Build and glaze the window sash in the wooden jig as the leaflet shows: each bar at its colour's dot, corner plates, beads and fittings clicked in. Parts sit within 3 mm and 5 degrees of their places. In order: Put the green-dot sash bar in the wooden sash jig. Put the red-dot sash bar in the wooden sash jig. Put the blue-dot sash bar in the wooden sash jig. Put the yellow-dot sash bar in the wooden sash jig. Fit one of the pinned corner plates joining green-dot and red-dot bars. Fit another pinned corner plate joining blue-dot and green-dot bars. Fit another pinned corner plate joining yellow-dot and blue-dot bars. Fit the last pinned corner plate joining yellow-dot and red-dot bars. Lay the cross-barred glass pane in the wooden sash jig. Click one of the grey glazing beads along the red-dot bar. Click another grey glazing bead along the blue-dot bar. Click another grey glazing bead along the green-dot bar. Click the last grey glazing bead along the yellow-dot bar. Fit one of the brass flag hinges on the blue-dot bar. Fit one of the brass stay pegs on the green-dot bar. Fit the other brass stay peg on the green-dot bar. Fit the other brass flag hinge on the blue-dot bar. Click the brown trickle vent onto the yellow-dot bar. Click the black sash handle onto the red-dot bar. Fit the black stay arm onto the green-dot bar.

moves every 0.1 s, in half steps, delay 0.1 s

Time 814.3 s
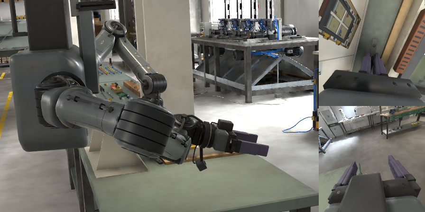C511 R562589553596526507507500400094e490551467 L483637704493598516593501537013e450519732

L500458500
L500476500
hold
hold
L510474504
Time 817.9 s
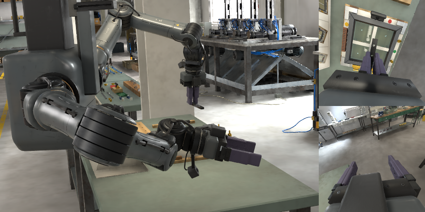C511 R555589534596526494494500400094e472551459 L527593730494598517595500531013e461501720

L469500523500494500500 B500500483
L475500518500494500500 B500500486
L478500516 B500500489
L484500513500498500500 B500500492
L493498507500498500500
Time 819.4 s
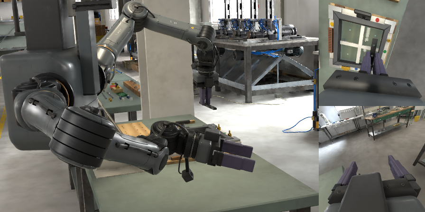C511 R551589526596526487487500401094e463551456 L545598739495599516596501528013e479504714

L564560536
L555570530502502498500
L537568521
L523560514500502500500
L511542506
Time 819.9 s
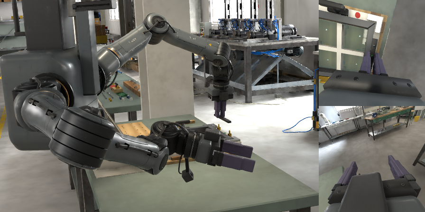C511 R551588526596526487487500401094e463551456 L557614746495598517596500526013e493515710

L504526501
hold
L500504502
hold
L500498500
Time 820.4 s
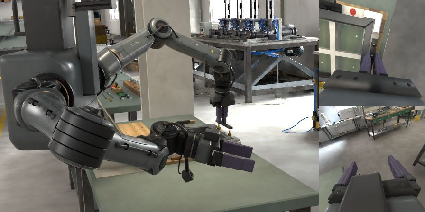C511 R551589526596526487487500401094e463551456 L558619746495599516597500526013e496519710

L500498498
L500504500500500498500
L500510502
L500510502
L500510500
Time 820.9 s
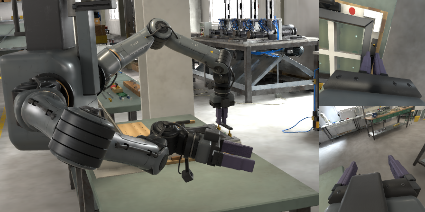C511 R551589526596526487487500401094e463551456 L558621746496599516597500526013e495520710

L500510500
L500510500
L500514500
L500514500
L500510500
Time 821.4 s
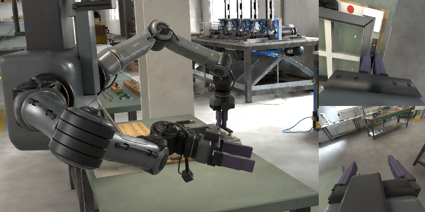C511 R551589526596526487487500401094e463551456 L558624747496599516597500526013e496521710

L500510500
L500512500
L500512500
L500500500
hold
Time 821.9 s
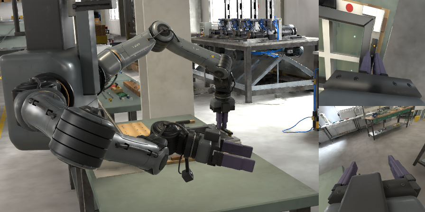C511 R551589526596526487487500401094e463551456 L558625747496599517597500526013e497522710

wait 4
L500500498500500500510
L500500498500500500509
hold
hold
hold
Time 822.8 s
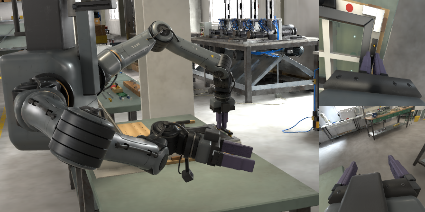C511 R551589526596526487487500401094e463551456 L558625746496599517597500526020e496522711

L500500500
L500488500
L498466500
L495444493500500500540
L487430484500500500540
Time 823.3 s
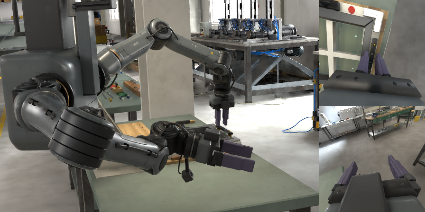C511 R551589526596526487487500401094e463551456 L557618746496599517597499526022e494518711

L479424478500500500540
L477422474500500500540
L477424474498500500540
L477430476498500502535
L482442481500500502500
